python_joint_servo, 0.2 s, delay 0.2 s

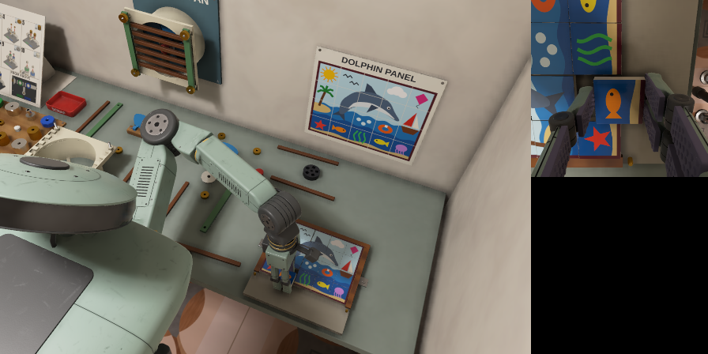R joints -22 107 73 133 70 83 -24, 440 -278 43, 0 -14 -99, -100 0 0, 44. Torso joints 590. Base. Camera -91 -403 1040, 61 23 -76, 39 -92 4
arm.servo_j([-0.392, 1.863, 1.279, 2.330, 1.215, 1.441, -0.413])
arm.gripper.move(0.044)
torso.move(0.590)
base.move(0.000, 0.000, 0.000)

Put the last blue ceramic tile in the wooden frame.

arm.servo_j([-0.314, 1.903, 1.343, 2.277, 1.186, 1.493, -0.421])
arm.gripper.move(0.038)
